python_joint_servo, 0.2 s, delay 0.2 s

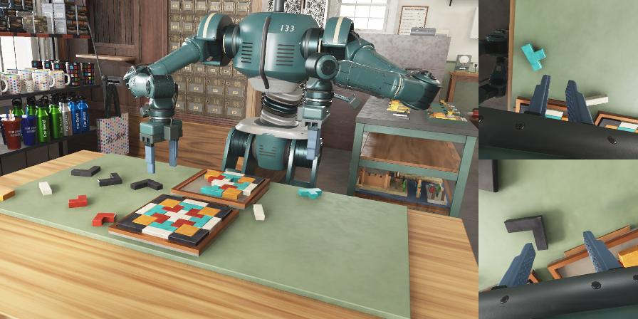R joints 58 29 -64 86 -117 95 -28, 503 -148 68, 0 2 -100, -97 23 0, 70. L joints 60 51 -60 110 -106 101 -38, 433 239 144, 0 1 -100, 100 0 0, 24. Torso joints 439. Base. Camera 1379 411 403, -89 -34 -29, -37 93 5
right.servo_j([1.017, 0.509, -1.124, 1.495, -2.051, 1.660, -0.491])
right.gripper.move(0.070)
left.servo_j([1.049, 0.889, -1.050, 1.913, -1.850, 1.771, -0.658])
left.gripper.move(0.024)
torso.move(0.439)
base.move(0.000, 0.000, 0.000)

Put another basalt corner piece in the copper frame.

right.servo_j([1.042, 0.499, -1.111, 1.281, -2.053, 1.593, -0.575])
left.servo_j([1.049, 0.890, -1.050, 1.914, -1.850, 1.771, -0.658])
